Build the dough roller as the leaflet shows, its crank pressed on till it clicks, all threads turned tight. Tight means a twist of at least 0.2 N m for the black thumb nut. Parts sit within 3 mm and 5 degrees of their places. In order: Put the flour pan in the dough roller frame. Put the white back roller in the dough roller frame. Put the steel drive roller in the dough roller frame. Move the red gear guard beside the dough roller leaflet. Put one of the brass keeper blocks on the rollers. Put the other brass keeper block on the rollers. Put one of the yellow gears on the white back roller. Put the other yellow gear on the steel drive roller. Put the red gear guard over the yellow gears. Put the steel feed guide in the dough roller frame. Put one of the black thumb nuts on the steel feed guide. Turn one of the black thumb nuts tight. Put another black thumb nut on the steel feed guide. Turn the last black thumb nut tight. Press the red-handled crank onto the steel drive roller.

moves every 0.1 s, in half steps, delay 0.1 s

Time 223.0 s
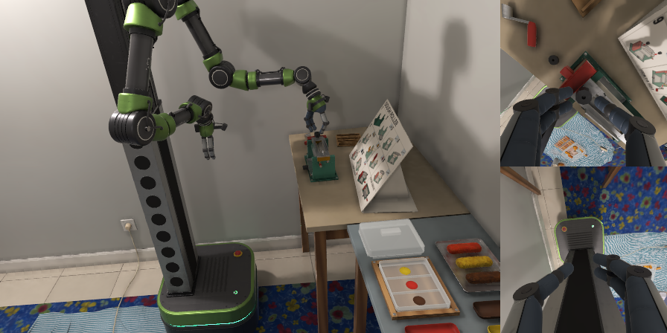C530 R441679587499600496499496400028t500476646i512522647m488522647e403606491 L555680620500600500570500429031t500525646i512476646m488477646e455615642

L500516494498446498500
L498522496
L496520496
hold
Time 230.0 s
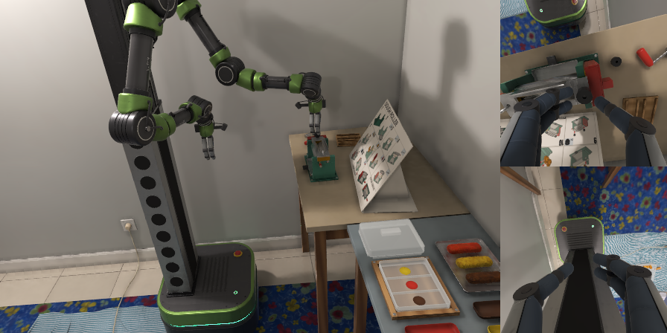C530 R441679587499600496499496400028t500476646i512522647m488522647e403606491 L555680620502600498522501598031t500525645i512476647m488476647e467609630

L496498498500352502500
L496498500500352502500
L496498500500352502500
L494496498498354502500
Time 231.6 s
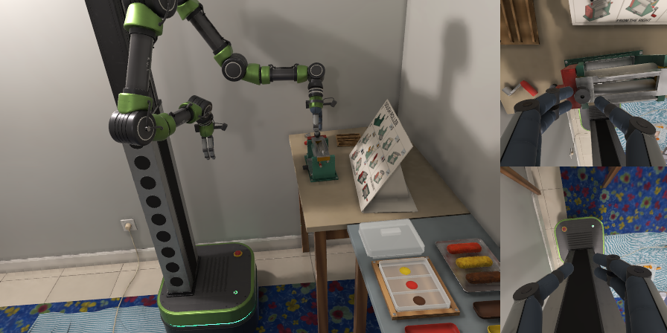C530 R441679587499600496499496400028t500476646i512522647m488522647e403606491 L555680619501600500488500401031t500525645i512476647m488476647e471608641

L498500498498354498500
L498500496498354498500
L498500496498358498500
L500504494498382498500
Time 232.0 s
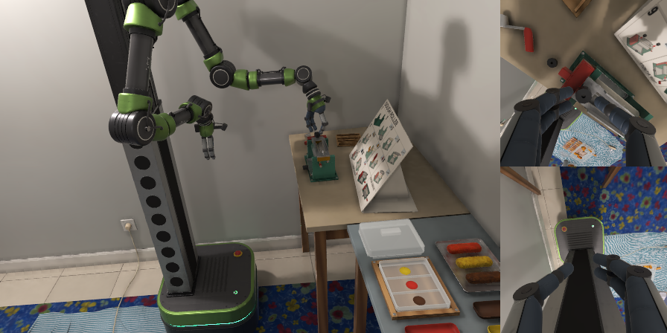C530 R441679587499600496499496400028t500476646i512522647m488522647e403606491 L555680620500600501563500423031t500525645i512476647m488476647e458615642

L500508494498412496500
L500516494498446498500
L498522496
L496520496
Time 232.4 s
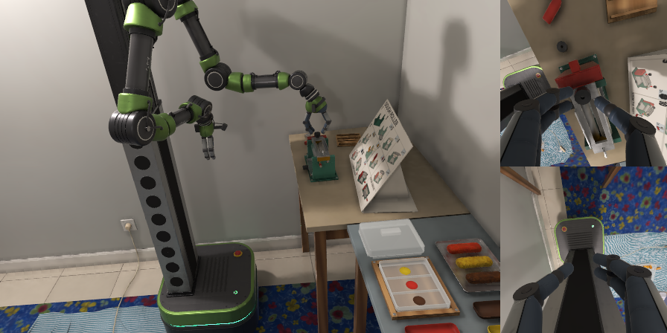C530 R441679587499600496499496400028t500476646i512522647m488522647e403606491 L555681620501600499592499461031t500525645i512476647m488476647e452616641

hold
L496506496
hold
hold
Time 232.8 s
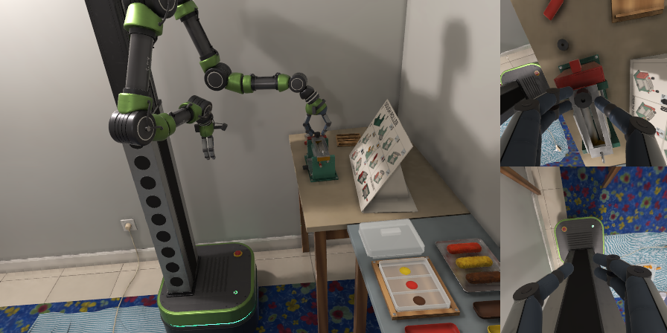C530 R441679587499600496499496400028t500476646i512522647m488522647e403606491 L555683620501600499593499463031t500525645i512476647m488476647e452616641

hold
hold
hold
L498502496
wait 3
L498502496500504500500t500495500i500506500m500506500
L498504496500506500500
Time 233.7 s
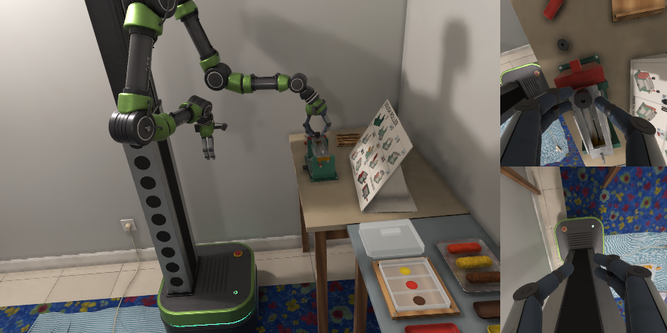C530 R441679587499600496499496400028t500476646i512522647m488522647e403606491 L555684620501600499593499463031t500525645i512477647m488476647e452616641

L498504498502510500500t500495500i500506500m500506500
L498504496502510500500t500495500i500506500m500506500
L498504498502510500500t500501500i500506500m500506500
L498502496500516500500t500499499i500502499m500501499
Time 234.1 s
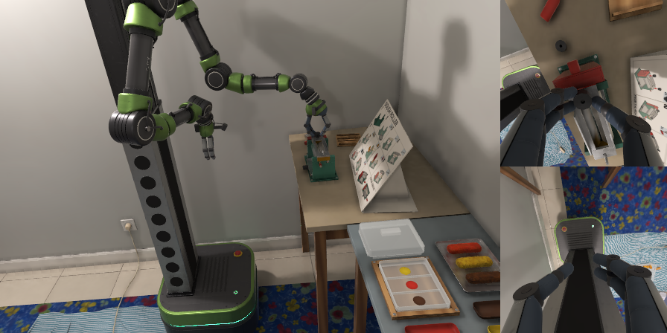C530 R441679587499600496499496400028t500476646i512522647m488522647e403606491 L555684620501600500591499458020t500520646i512482648m488483647e453616641

L496504496500546500500t500494498i500505498m500504498
L498502496502582500500t500487496i500509496m500507497
L498502496502614500500t500485494i500512495m500510496
L498502496502632500500i500511496m500509497
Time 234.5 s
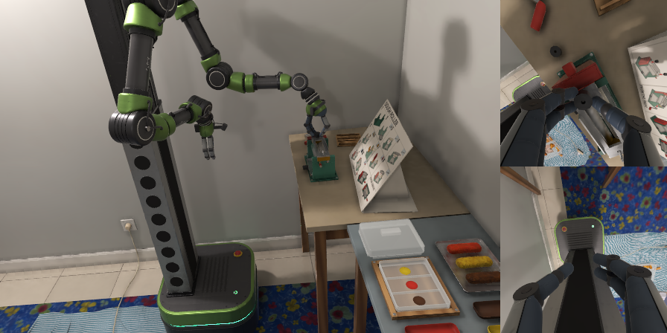C530 R441679587499600496499496400028t500476646i512522647m488522647e403606491 L555684620501600500576500435018t500519645i512484647m488484646e454616641

L496500496500640500500t500486495
L496500496500642500500
L496500496498642500500
L496500496500642500500
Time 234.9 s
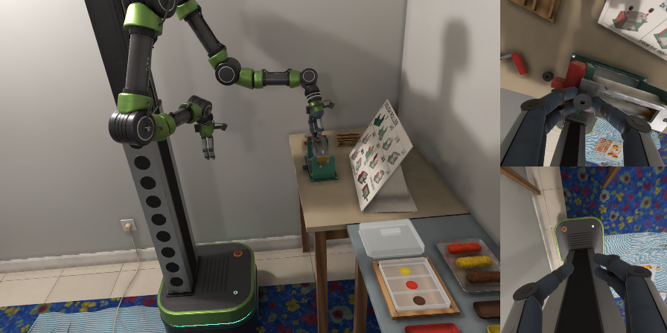C530 R441679587499600496499496400028t500476646i512522647m488522647e403606491 L555684619501600501512501401017t500518645i512484647m488484646e464612642

L496500496500642500500
L496500496502644502500
L494498496502644502500
L494498496502644502500
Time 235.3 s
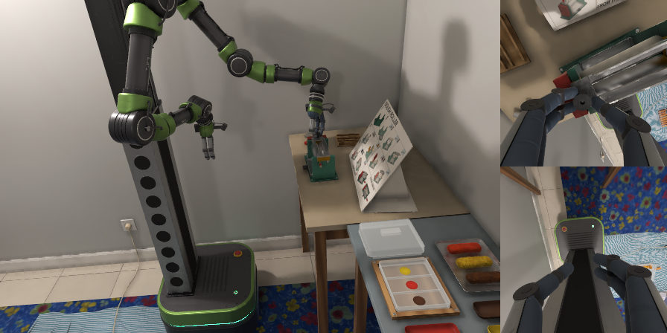C530 R441679587499600496499496400028t500476646i512522647m488522647e403606491 L554685620503600500439502421017t500518645i512484647m488484646e478604640

L492496497502642502500
L492496497502642504500
L492496497504644502500
L492496497504644502500
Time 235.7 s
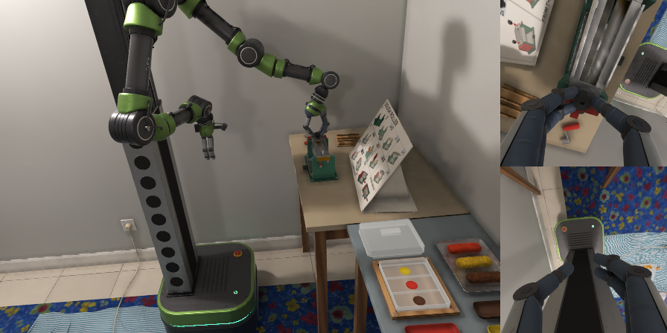C530 R441679587499600496499496400028t500476646i512522647m488522647e403606491 L554685620502600499401502486017t500518645i512484647m488484646e490594634

L494498496504644500500
L496498496504644500500
L496500496504644500500
L496500496506644498500
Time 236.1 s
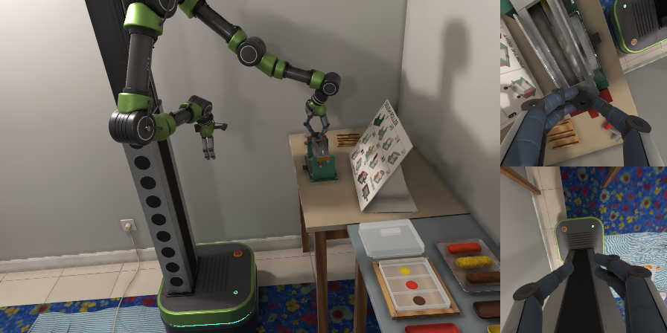C530 R441679587499600496499496400028t500476646i512522647m488522647e403606491 L555684620501600498420502560017t500518645i512484647m488484646e491591628

L496500496506644498500
L496500494506644498500
L496500494506644498500
L496500494504644498500
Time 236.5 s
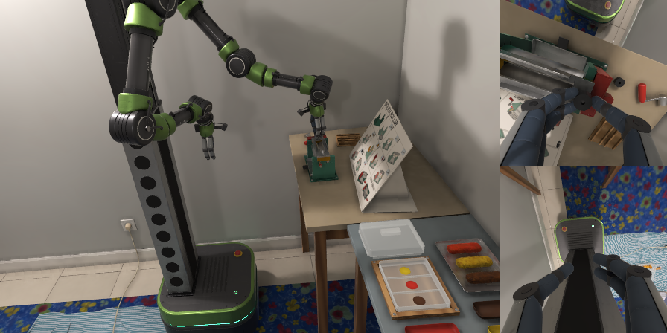C530 R441679587499600496499496400028t500476646i512522647m488522647e403606491 L555684620501600498485502599017t500519645i512484647m488484646e479601627

L496500496504644498500
L496500496504644498500
L496500496504644496500
L496500496504642496500
